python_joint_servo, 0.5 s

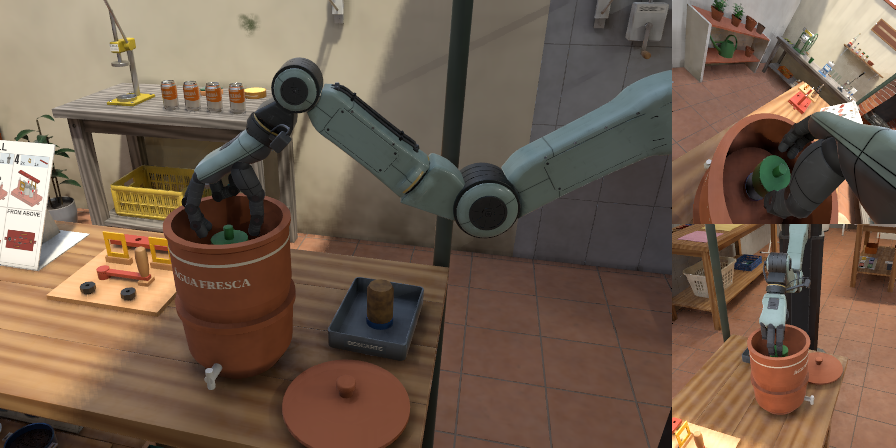R joints 5 51 77 -1 -91 1, 836 -52 267, 1 0 -100, 99 -11 1, 65, tips 19 14 149, 31 98 150, 8 98 150, -13 50 69. Torso joints 581. Camera 666 775 681, -1 -89 -45, -100 2 -1
arm.servo_j([0.091, 0.899, 1.347, -0.014, -1.594, 0.016])
arm.gripper.move(0.065)
arm.move_thumb(0.019, 0.014, 0.149)
arm.move_index(0.031, 0.098, 0.150)
arm.move_middle(0.008, 0.098, 0.150)
arm.move_ring(-0.013, 0.050, 0.069)
torso.move(0.581)

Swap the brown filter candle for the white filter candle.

arm.servo_j([0.029, 0.883, 1.611, -0.048, -1.834, 0.048])
arm.gripper.move(0.049)
arm.move_thumb(0.020, 0.026, 0.148)
arm.move_index(0.031, 0.091, 0.150)
arm.move_middle(0.008, 0.090, 0.149)
arm.move_ring(-0.013, 0.049, 0.078)
